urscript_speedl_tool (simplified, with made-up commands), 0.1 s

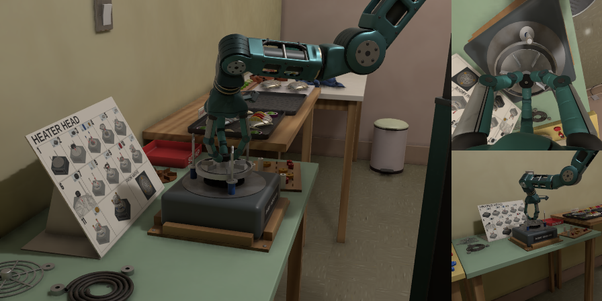R 4 360 1119, 1 100 0, 26 0 -97, 19, tips 0 -16 151, 13 8 151, -19 11 152. Base. Camera 517, 0 30 95, 100 -1 0

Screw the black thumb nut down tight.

speedl(in_tool([0.000, 0.000, 0.000, -0.01, 0.00, 0.72]), a=5)
rq_move(248)
set_thumb([0.000, 0.031, -0.021])
set_index([-0.040, -0.020, -0.030])
set_middle([0.039, -0.020, -0.030])
set_base([0.000, 0.000, 0.00])
